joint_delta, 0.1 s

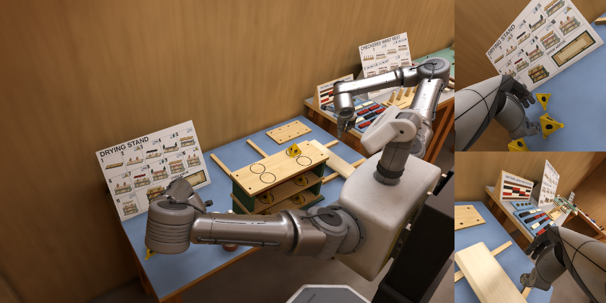R joints 112 99 -120 124 -111 92 -54, 424 -491 171, 0 -2 -100, 12 -99 2, 40, tips 14 22 134, 26 79 136, 6 78 136, -11 44 71. L joints 95 78 -114 113 -143 42 -95, 621 352 83, 17 10 -98, -98 2 -17, 39, tips 14 -23 134, 26 -78 135, 7 -79 135, -10 -43 71. Torso joints 593. Base. Camera -141 785 1085, 57 -54 -62, -70 -72 -1

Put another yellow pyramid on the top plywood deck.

R469521495447500482504499t500501500m500499500r500500500 L500500500500500501500499t500500500m500500500r500500500 B500500500
